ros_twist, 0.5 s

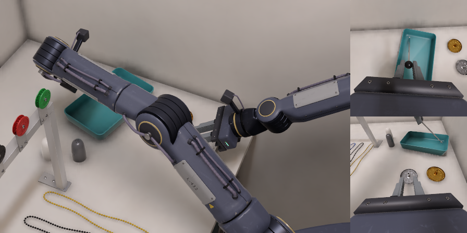R 421 272 63, 33 74 -58, 91 -41 0, 24. L 604 510 103, 38 -37 -85, -69 -72 0, 21. Camera -431 544 1137, 64 -17 -75, -20 -98 4

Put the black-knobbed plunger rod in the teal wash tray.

right_twist: {linear: {x: -0.086, y: -0.191, z: 0.078}, angular: {x: -0.07, y: 0.03, z: 0.00}}
right_gripper: {position: 0.024}
left_twist: {linear: {x: -0.034, y: 0.031, z: -0.106}, angular: {x: 0.33, y: 0.36, z: 0.00}}
left_gripper: {position: 0.014}
